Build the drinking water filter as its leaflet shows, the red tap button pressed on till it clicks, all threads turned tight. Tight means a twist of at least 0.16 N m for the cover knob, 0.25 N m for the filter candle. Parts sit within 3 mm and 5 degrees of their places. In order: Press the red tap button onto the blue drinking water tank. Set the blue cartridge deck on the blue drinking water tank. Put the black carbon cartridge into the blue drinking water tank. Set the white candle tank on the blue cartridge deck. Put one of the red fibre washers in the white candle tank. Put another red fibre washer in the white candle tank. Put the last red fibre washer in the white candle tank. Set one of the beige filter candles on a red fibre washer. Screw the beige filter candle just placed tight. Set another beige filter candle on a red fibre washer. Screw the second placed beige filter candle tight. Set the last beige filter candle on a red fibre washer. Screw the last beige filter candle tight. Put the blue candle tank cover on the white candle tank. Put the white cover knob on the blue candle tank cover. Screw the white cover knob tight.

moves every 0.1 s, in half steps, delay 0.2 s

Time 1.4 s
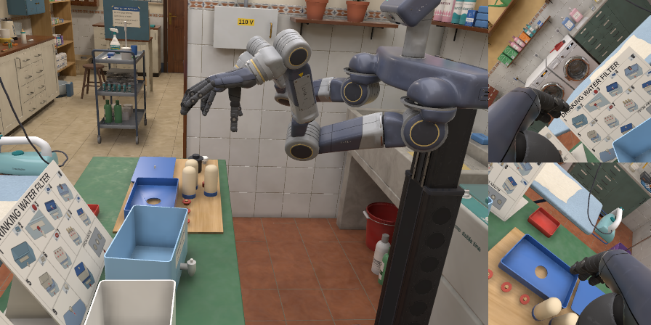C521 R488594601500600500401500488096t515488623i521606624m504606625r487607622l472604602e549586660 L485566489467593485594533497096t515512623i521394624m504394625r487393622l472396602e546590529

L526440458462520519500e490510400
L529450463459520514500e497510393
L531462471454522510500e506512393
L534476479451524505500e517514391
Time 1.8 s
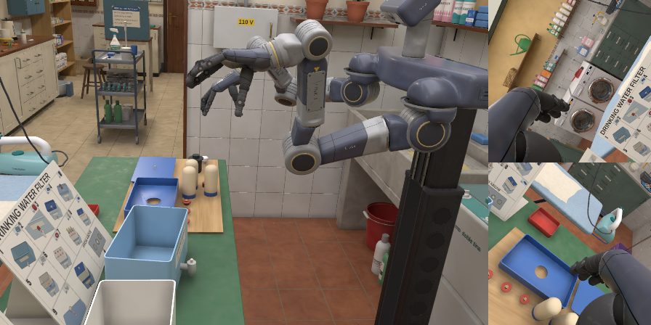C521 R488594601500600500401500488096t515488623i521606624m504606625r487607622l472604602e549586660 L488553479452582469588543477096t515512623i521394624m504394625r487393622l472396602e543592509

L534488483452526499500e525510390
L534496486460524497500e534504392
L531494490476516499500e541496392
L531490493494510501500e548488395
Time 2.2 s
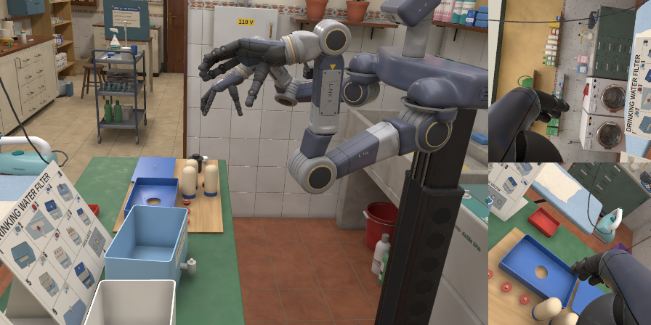C521 R488594601500600500401500488096t515488623i521606624m504606625r487607622l472604602e549586660 L495546473441564450578529445096t515512623i521394624m504394625r487393622l472396602e546594485

L530496495503508498500e555482400
L531510497507506493500e564478406
L534526498511504488500e574482411
L537540496513502483500e580482420
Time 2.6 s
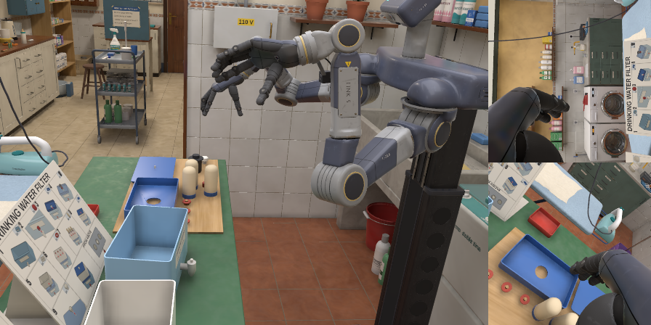C521 R488594601500600500401500488096t515488623i521606624m504606625r487607622l472604602e549586660 L501546472439562450574524438096t515512623i521394624m504394625r487393622l472396602e557591462

L541550493517500478500e583480429
L545558493519498474500e587480436
L549564491521494470500e586478449
L550564490524492471500e587482458
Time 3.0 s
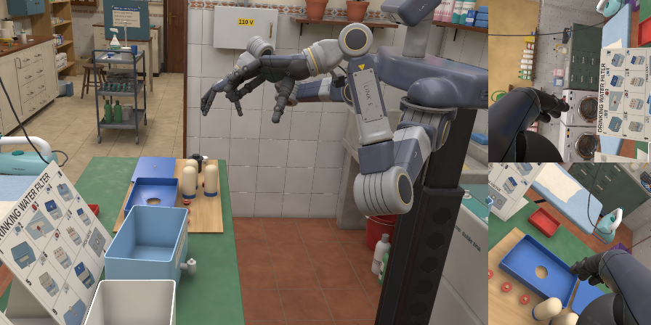C521 R488594601500600500401500488096t515488623i521606624m504606625r487607622l472604602e549586660 L508555471447572456577520439096t515512623i521394624m504394625r487393622l472396602e574587444

L551558487525488472500e588480464
L550554485526484474500e582484472
L548546486527482479500e574486482
L546542488525480480500e571488486
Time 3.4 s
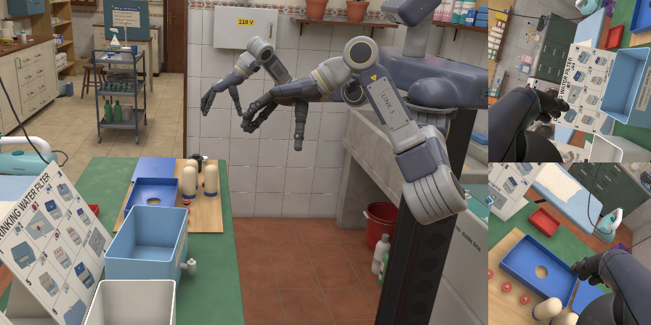C521 R488594601500600500401500488096t515488623i521606624m504606625r487607622l472604602e549586660 L521571469470590469585511449096t515512623i521394624m504394625r487393622l472396602e594583434

L546538490525480480500e567484491
L541534493524482482500e561486495
L536528494521484485500e548492498
L533522496518486487500e542492500
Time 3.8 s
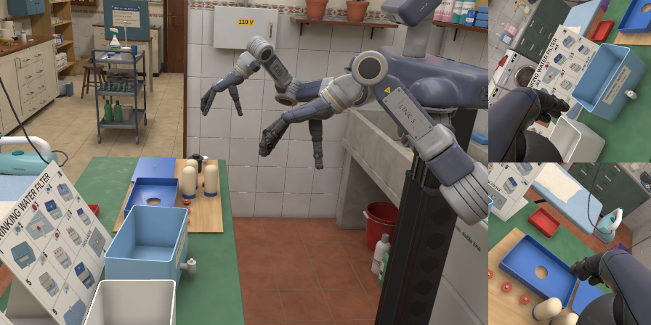C521 R488594601500600500401500488096t515488623i521606624m504606625r487607622l472604602e549586660 L530580467486597483592507462096t515512623i521394624m504394625r487393622l472396602e611580431

L527518497514488489500e538490500
L521514499512490493500e527492502
L515508502508492495500e513498501
L510504501505496497500e506498501
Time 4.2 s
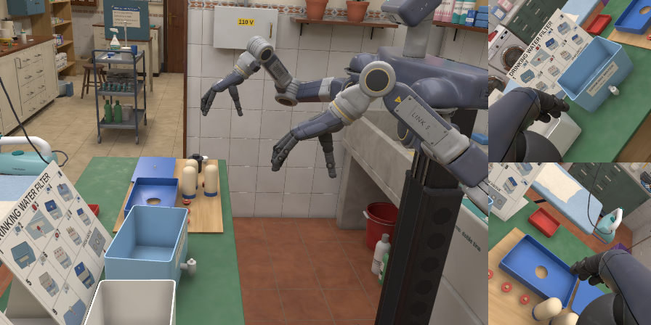C521 R488594601500600500401500488096t515488623i521606624m504606625r487607622l472604602e549586660 L538586467498600497597501474096t515512623i521394624m504394625r487393622l472396602e621578431

hold
hold
hold
hold
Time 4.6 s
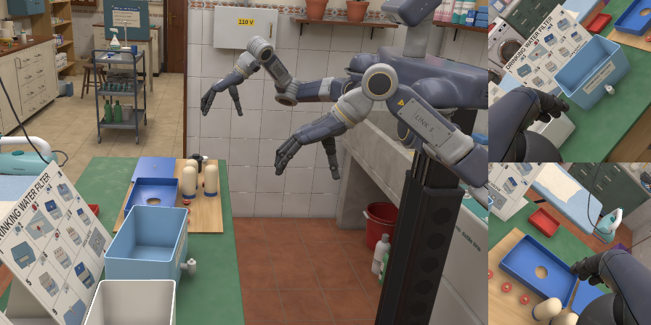C521 R488594601500600500401500488096t515488623i521606624m504606625r487607622l472604602e549586660 L540587467500600500597500477096t515512623i521394624m504394625r487393622l472396602e624577431

hold
L506498501
hold
hold
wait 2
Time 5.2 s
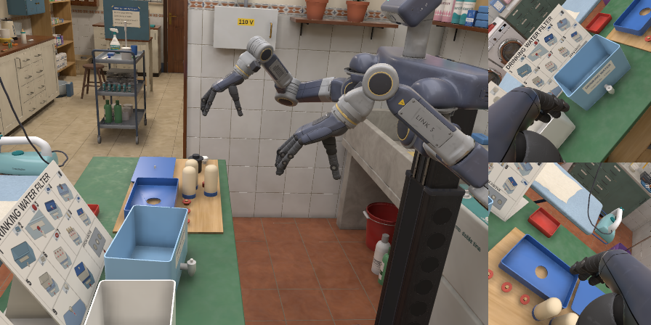C521 R488594601500600500401500488096t515488623i521606624m504606625r487607622l472604602e549586660 L540587467500600500597500477096t515512623i521394624m504394625r487393622l472396602e624577431

Li501500500r500507501l500501501
Li502500500m501500500r500533498l502518507
Lm502500500r502561474l505549500
Li502500500r502553453l507562474
Lr504528453l505541452
Lr502506474l503514463
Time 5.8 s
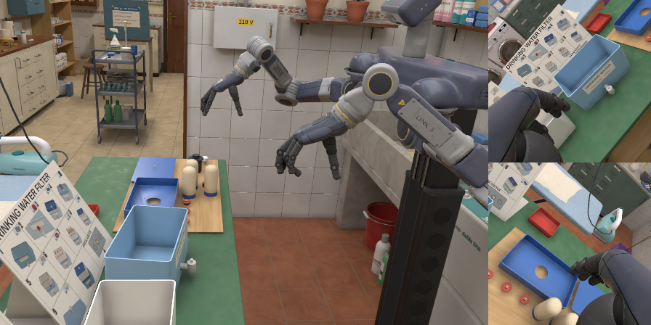C521 R488594601500600500401500488096t515488623i521606624m504606625r487607622l472604602e549586660 L540587467500600500597500477096t515512623i523394624m505394625r487446607l474435607e624577431

Lr500501492l500498483
Lr500499495l500499494
hold
Ri501500500r500494501l500499500
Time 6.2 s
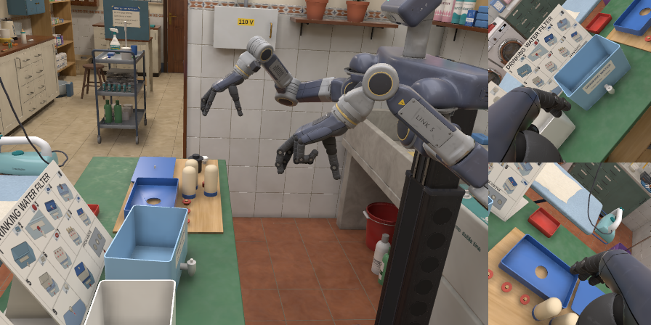C521 R488594601500600500401500488096t515488623i521606624m504606625r487607622l472604602e549586660 L540587467500600500597500477096t515512623i524395624m506394625r490460570l478461562e624577431

Ri502500500m501500500r500467498l502482507
Rm502500500r502439474l505451500
Rm502500500r502447453l507439474
Ri501500500r504472453l505458452
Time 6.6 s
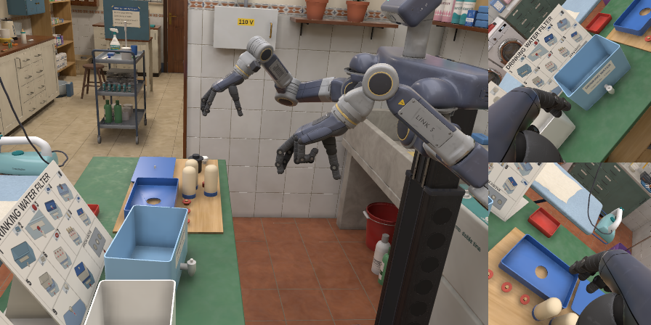C521 R488594601500600500401500488096t515488623i523605624m505606625r487582622l473592607e549586660 L540587467500600500597500477096t515512623i524395624m506394625r490460566l478461560e624577431

Rr501494474l503486463
Rr500499492l500500482
Rr500500498l500501496
R500504504500502500500t500507501i500489501m500493500r500501496l501501497
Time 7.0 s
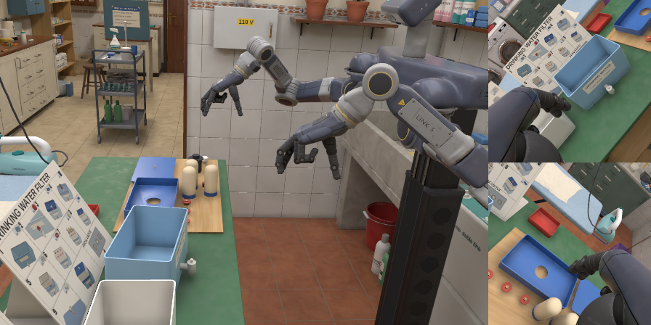C521 R488594601500600500401500488096t515488623i524605624m506606625r490540570l478538564e549586660 L540587467500600500597500477096t515512623i524395624m506394625r490460566l478461560e624577431

R499512513498506501500t500512501i500485501m500488500
R493526526496514500500t500513501i500487500m500488500
R489544542494524499500t500512500i500489500m500488500
R485558554493530500500t500513500i500488500m500488500
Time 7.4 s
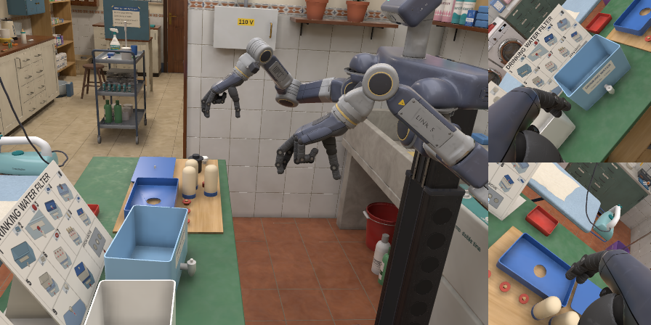C521 R487596602500600499400500492082t515497624i524592626m506597625r490540566l479539560e550587660 L540587467500600500597500477096t515512623i524395624m506394625r490460566l478461560e624577431

R480564559492534503500t500512500i500488500m500488500
R481568564492536503500t500511500i500495500m500489500e538544512
R481568564492536503500t500503500i500497500m500495500e537538510
R481566564492536503500t500503500m500496500
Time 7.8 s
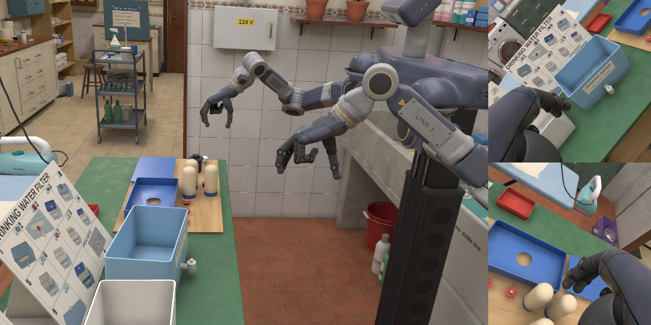C521 R483610614499600493401500516053t515512624i524578625m506582625r490540566l479539560e556597662 L540587467500600500597500477096t515512623i524395624m506394625r490460566l478461560e624577431

R482566561490536504500t500501500i500498500
R482568561492536505500t500509499i500495499m500495499r500500498l500500498
R482568561494536506500t500501500i500499500m500499500r500499500l499500500
R482570558494534506500i500501500m500501500l500500501
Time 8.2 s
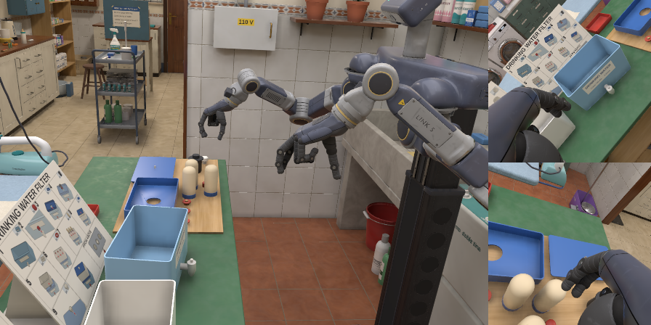C521 R478625628495599487409501542045t515517624i524576625m506576625r490540566l479539560e564606664 L540587467500600500597500477096t515512623i524395624m506394625r490460566l478461560e624577431

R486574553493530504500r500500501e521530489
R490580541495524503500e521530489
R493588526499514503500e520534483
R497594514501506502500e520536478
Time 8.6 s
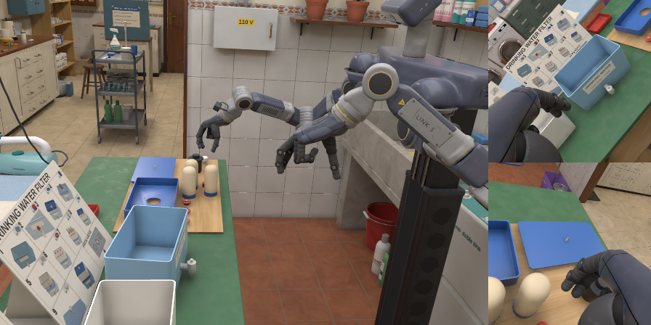C521 R474641640488598484422501563044t515517624i524576625m506576625r490540566l479539560e570614661 L540587467500600500597500477096t515512623i524395624m506394625r490460566l478461560e624577431

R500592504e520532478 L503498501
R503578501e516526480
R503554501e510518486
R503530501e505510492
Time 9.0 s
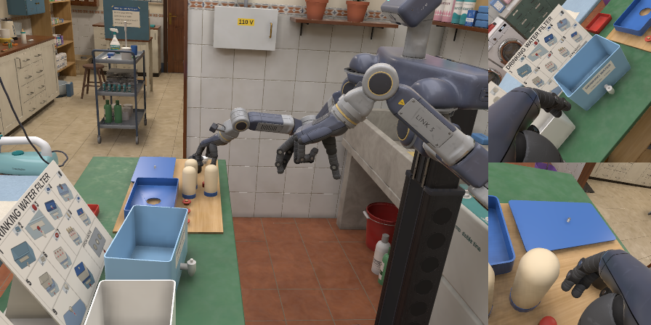C521 R473662642487598485425500566044t515517624i524576625m506576625r490540566l479539560e574622657 L540587467500600500597500477096t515512623i524395624m506394625r490460566l478461560e624577431

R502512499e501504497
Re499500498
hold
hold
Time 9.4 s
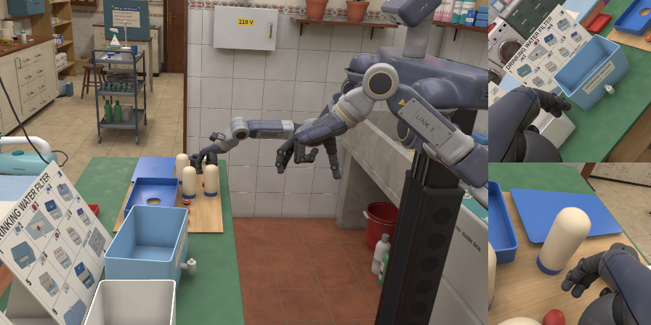C521 R473668642487598485425500566044t515517624i524576625m506576625r490540566l479539560e576624655 L540587467500600500597500477096t515512623i524395624m506394625r490460566l478461560e624577431

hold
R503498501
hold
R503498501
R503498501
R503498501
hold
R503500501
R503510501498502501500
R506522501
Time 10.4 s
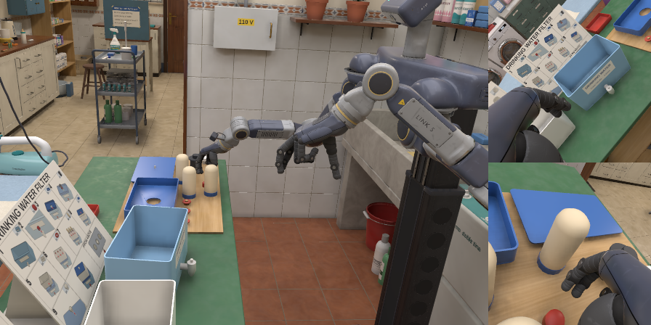C521 R473667642486598485425500566044t515517624i524576625m506576625r490540566l479539560e576624655 L540587467500600500597500477096t515512623i524395624m506394625r490460566l478461560e624577431

R506534501
R504542500t500504500i500497500m500497500
R502536499t500505500i500499500m500498500l500500499
R502524499t500503500i500498500m500498500e501502497
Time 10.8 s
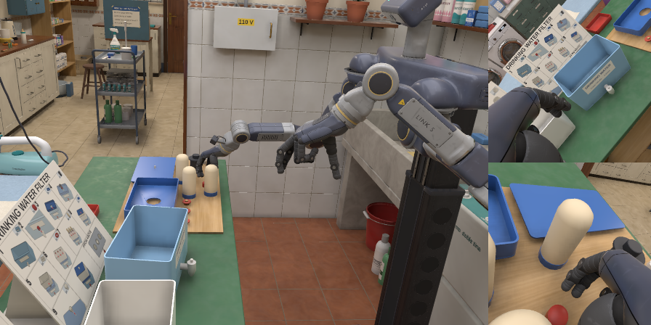C521 R473672642486598484426500567044t515517624i524576625m506576625r490540566l479539560e577626654 L540587467500600500597500477096t515512623i524395624m506394625r490460566l478461560e624577431

R503512501t500504500i500498500m500498500
Rt501510498i500495499m500495499r500500497l500500498
Rt501514497i499493499m500493499l501500497
R503502501t500501500i500498500m500498500r500500501l500500501
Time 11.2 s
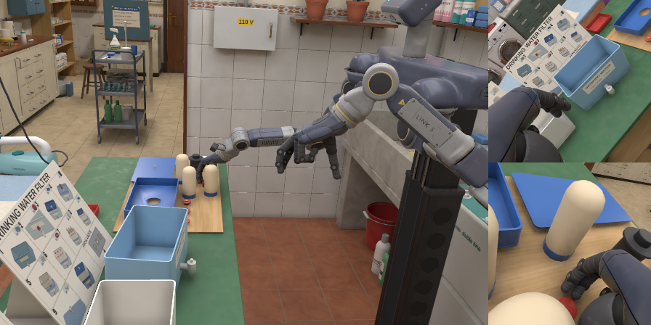C521 R473678642486598484425500567037t515522624i524573625m506574625r490540566l479539559e578627652 L540587467500600500597500477096t515512623i524395624m506394625r490460566l478461560e624577431

Rt499497501i500496501m500492501
Rt500498501i500501501m500501501r500500502l500500502
Rt500508498i500497499m500497499r500501498l501500499
Rt501516496i499493498m500494498r500500497l501500497
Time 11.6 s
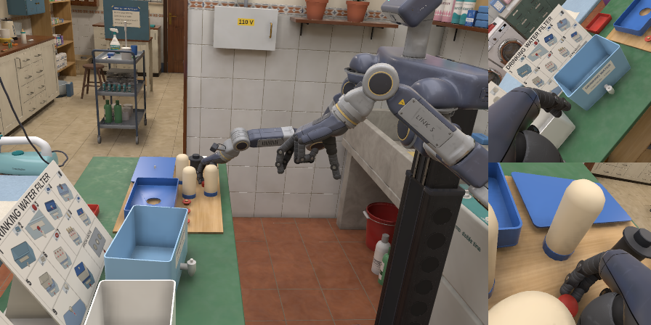C521 R473678642486598485426500567026t515528624i523569625m506568624r490540566l478539559e578627652 L540587467500600500597500477096t515512623i524395624m506394625r490460566l478461560e624577431

Rt501516496m500493498r500500497
Rt501513496i499493498m500492498r500500497l501500497
Ri499492498r500500497
Rr500500497l500501498
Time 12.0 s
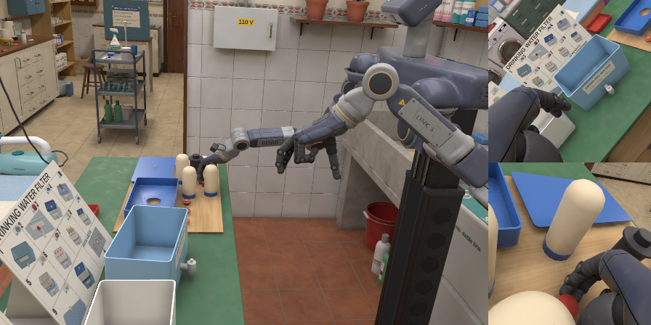C521 R473678642486598484426500567021t515531623i523567625m506567624r490540563l479539557e578627652 L540587467500600500597500477096t515512623i524395624m506394625r490460566l478461560e624577431

Rr500500497l500500498
hold
Rm499493498r500501497l500501498
R503494501
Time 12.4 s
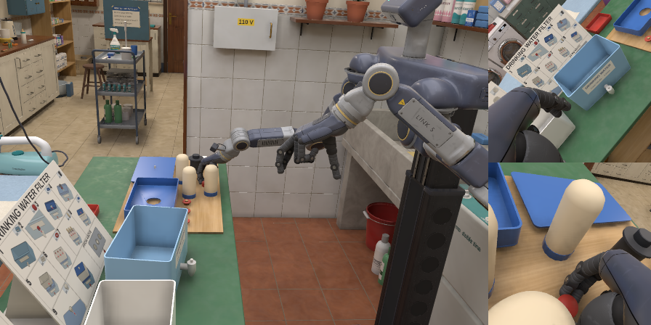C521 R473678642486598484426500567021t515531623i523567625m507567624r490540559l479540554e578627652 L540587467500600500597500477096t515512623i524395624m506394625r490460566l478461560e624577431

R503484501
R501462502t501508498i500496499m500496499r499501499l500501499
R501442502
R501422502500502500500r500501499l500501499e487478520
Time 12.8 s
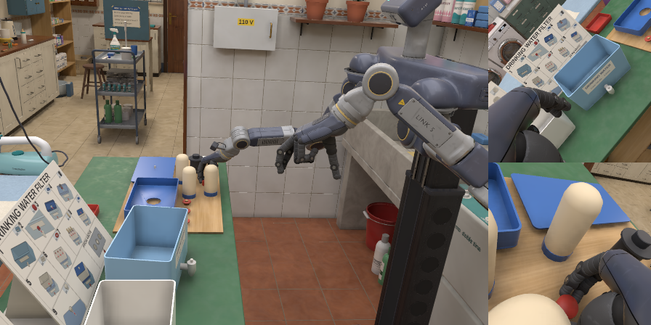C521 R474676642486598484426500567021t515531623i523567625m506566624r490541557l479541552e578627653 L540587467500600500597500477096t515512623i524395624m506394625r490460566l478461560e624577431

R503406501500504500500r500502499e482470523
R503398501500504500500t500509498i499495499m500495498e476466522
R502396499500504500500t501511497i499494499m500494498e471462521
R503406489500504500500t501513497m500493498e469466515
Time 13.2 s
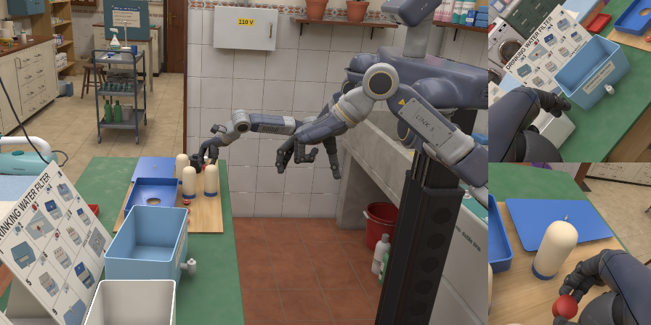C521 R474657642485598485427500568021t516531623i524567625m506567625r490543556l478542551e576623656 L540587467500600500597500477096t515512623i524395624m506394625r490460566l478461560e624577431

R506424475500504500500t501514496i499493498e469472507
R511460450499504498500t501515496i499492498m500492498e472488494
R514496425499504498500t500509498i499495499m500494499e475504478
R517518409500504500500m500495498e475514468
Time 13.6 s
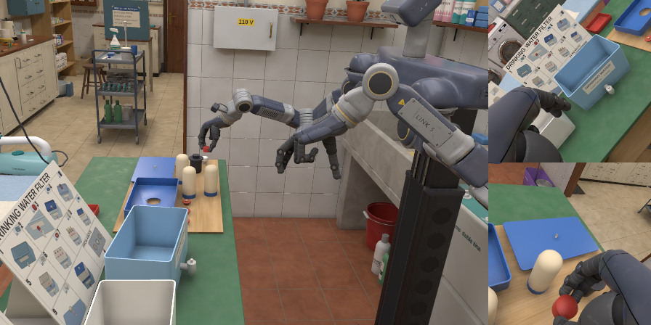C521 R474639638484598485429499571021t516531624i524567625m506566625r490543556l478542551e570616660 L540587467500600500597500477096t515512623i524395624m506394625r490460566l478461560e624577431

R518528401500504500500e476520461
R519534398500504500500t501511497e472518456
R519534398500504500500e471516454
R519532398500504500500e469514451
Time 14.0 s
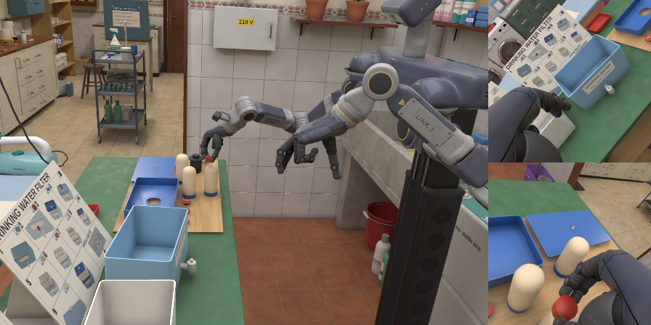C521 R478643618484598486431500573021t515530624i523566625m506566625r490543556l478542551e564618653 L540587467500600500597500477096t515512623i524395624m506394625r490460566l478461560e624577431

R520534400499504498500e469512446
R518532401500504500500e468510442
R518534401500504500500e469508439
R519532398e469504435
